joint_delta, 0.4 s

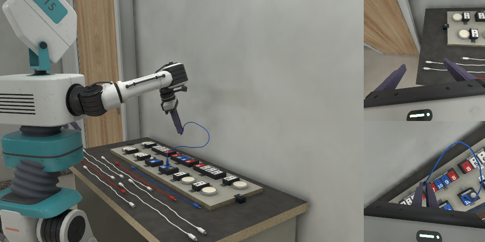R joints 111 50 -117 90 85 -75 119, 570 -360 161, 26 -20 -94, -95 -22 -21, 11. L joints 108 66 -116 114 74 -47 32, 541 258 143, 53 -23 -82, -39 -92 0, 128. Torso joints 359. Base. Camera -961 -937 554, 92 34 -21, 34 -94 -3

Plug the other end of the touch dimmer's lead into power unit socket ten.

R512488435603395456511490 L498500499499498502501500 T501
